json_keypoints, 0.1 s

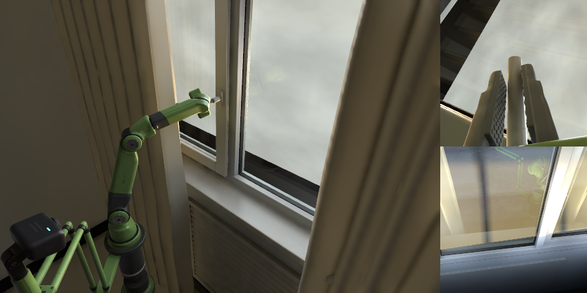R 314 312 1406, -9 91 -40, -38 34 86, 19. Camera 383 -830 1892, 2 85 -52, 100 -2 0
{"arm": {"points": [325.4, 202.2, 1454.1, 321.4, 305.2, 1389.7, 306.7, 318.2, 1423.0]}}

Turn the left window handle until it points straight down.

{"arm": {"points": [331.1, 202.5, 1444.1, 338.1, 292.9, 1364.8, 327.8, 303.4, 1378.4]}}
